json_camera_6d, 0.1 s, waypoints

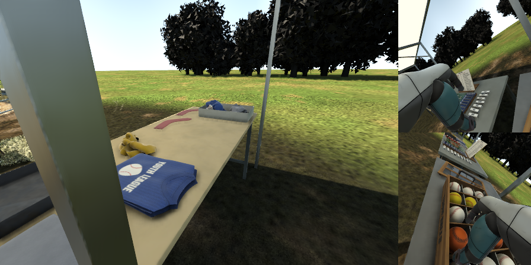R -1808 960 -1501, 1 93 37, 81 -22 55, 53, tips 22 8 153, 21 108 155, 9 54 92. L -1670 444 -1034, 48 75 45, -83 56 -5, 50, tips 21 -10 153, 21 -106 154, 9 -54 93. Base. Camera 437, -1 -93 -36
{"right": {"position": [-1.808, 0.960, -1.501], "rotation": [-0.592, -0.288, 0.752, 0.805, -0.225, 0.548], "gripper": 0.053, "thumb": [0.022, 0.008, 0.153], "index": [0.021, 0.108, 0.155], "middle": [0.009, 0.054, 0.092]}, "left": {"position": [-1.670, 0.444, -1.034], "rotation": [0.286, 0.348, -0.893, -0.828, 0.559, -0.047], "gripper": 0.050, "thumb": [0.021, -0.010, 0.153], "index": [0.021, -0.106, 0.154], "middle": [0.009, -0.054, 0.093]}, "base": [0.000, 0.000, 0.000]}

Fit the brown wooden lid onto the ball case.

{"right": {"position": [-1.803, 0.932, -1.507], "rotation": [-0.588, -0.290, 0.755, 0.809, -0.226, 0.543], "gripper": 0.053, "thumb": [0.022, 0.007, 0.153], "index": [0.021, 0.109, 0.155], "middle": [0.009, 0.054, 0.092]}, "left": {"position": [-1.670, 0.444, -1.034], "rotation": [0.286, 0.348, -0.893, -0.828, 0.559, -0.047], "gripper": 0.050, "thumb": [0.021, -0.010, 0.153], "index": [0.021, -0.106, 0.154], "middle": [0.009, -0.054, 0.093]}, "base": [0.000, 0.000, 0.000]}
